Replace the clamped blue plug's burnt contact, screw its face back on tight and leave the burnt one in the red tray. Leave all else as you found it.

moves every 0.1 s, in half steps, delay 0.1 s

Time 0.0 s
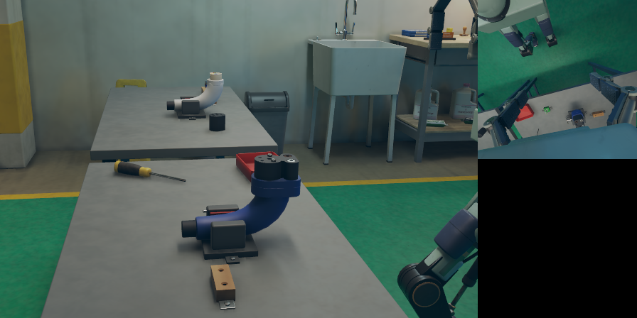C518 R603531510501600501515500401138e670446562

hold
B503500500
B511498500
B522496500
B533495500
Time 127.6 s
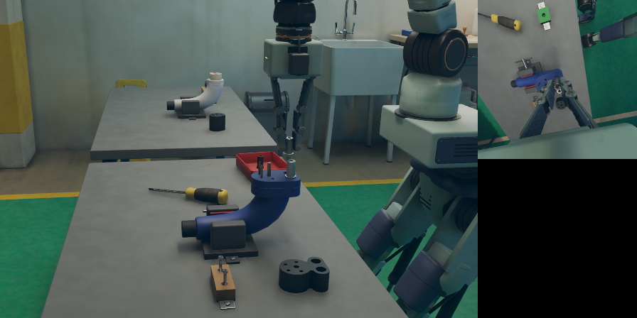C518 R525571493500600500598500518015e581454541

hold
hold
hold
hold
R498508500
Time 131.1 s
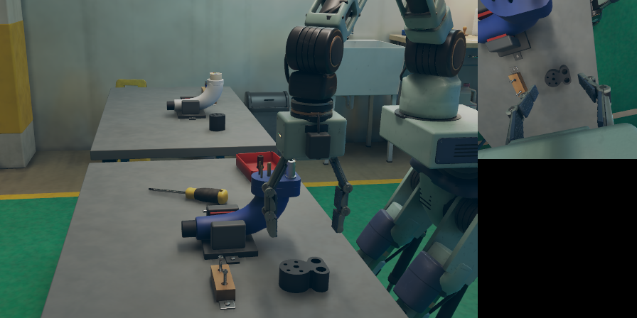C518 R529595449501600501598499517098e568476511

R500530496
R500508500
hold
hold
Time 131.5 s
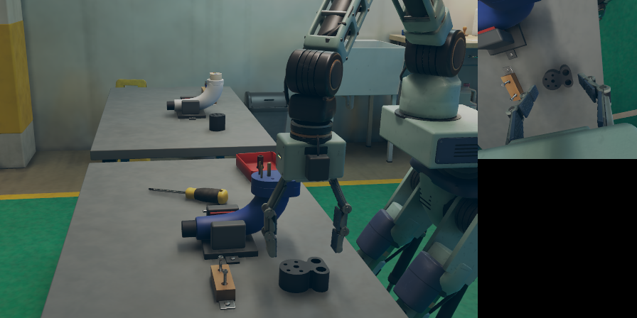C518 R529601448500600500599499517098e567480508

hold
R500522500500500502500
R500544500498498502500
R500552500
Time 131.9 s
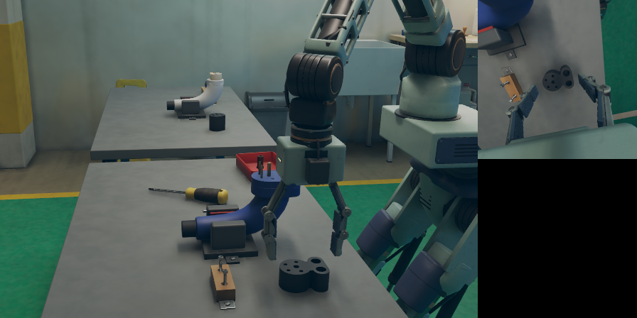C518 R529604448500600500598500517097e566481507

R500544502500500500500
R500526500
hold
hold
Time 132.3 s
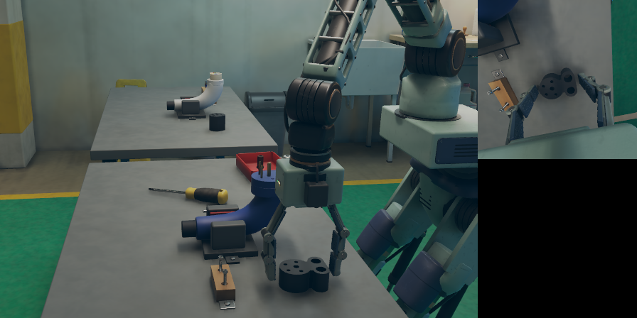C518 R529612448500600500598500518098e564485505

R500498500500500500460
R500500500500500500460
R500500500500500500460
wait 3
R500500500500500500460
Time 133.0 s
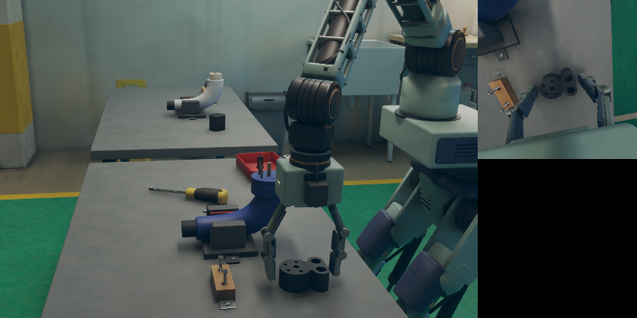C518 R529612448500600500598500518096e564485505

R500500500500500500460
R500500500500500500490
R500500500500500500490
R500500500500500500490
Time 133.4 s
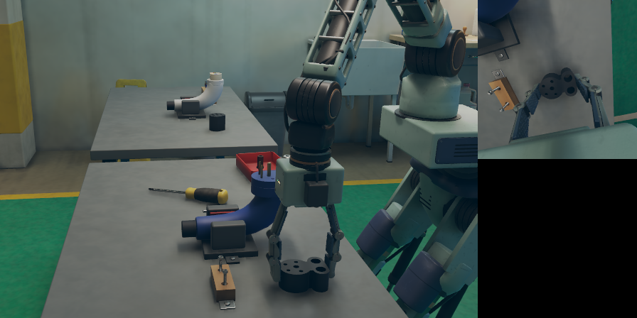C518 R529612448500600500598500518079e564485505

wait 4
R500474500
R500448500
R500430502
R498424504
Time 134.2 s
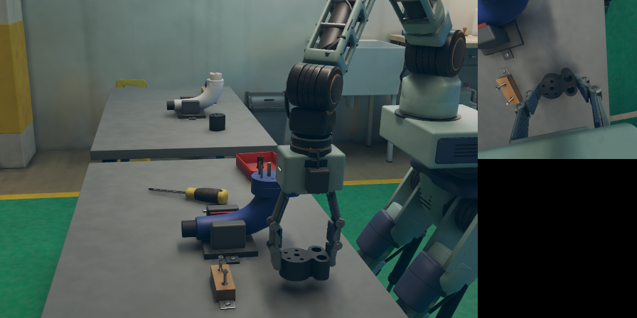C518 R529605448500600500598500518079e566482506

R496410508
R496398514
R492392526e529450542
R489394540
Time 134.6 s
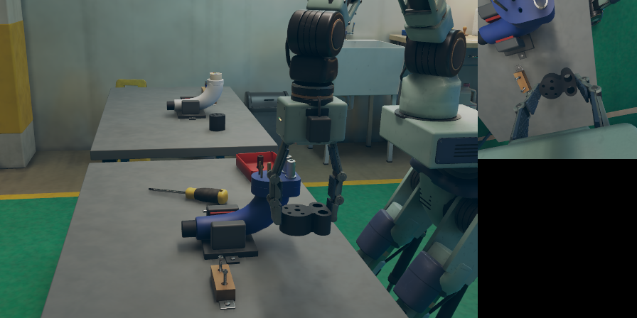C518 R529584451499600500598501518079e570473514

R485404560
R481418576
R479426584
R477428586
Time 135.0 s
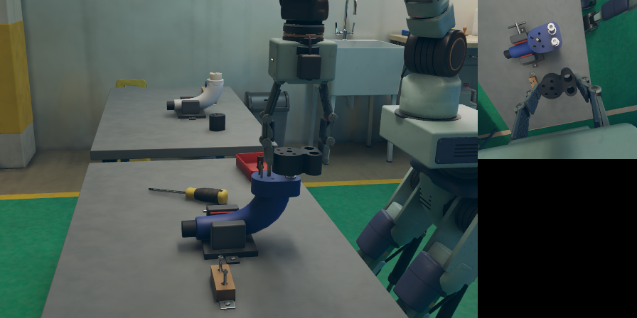C518 R525564465499600499598501518079e576462526

R477432590
R477448588
R483508568
R489564544
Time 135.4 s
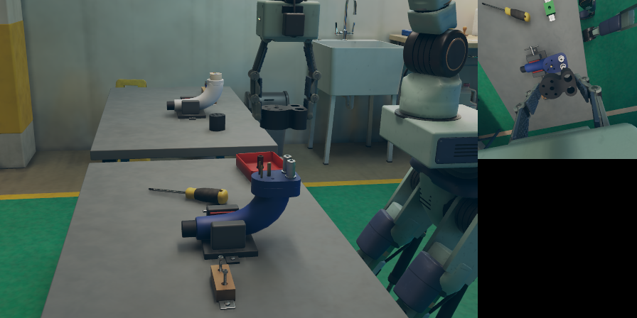C518 R520552484499600499598501518079e581454539

R494580522
R496558510500500500500
R500530504
hold
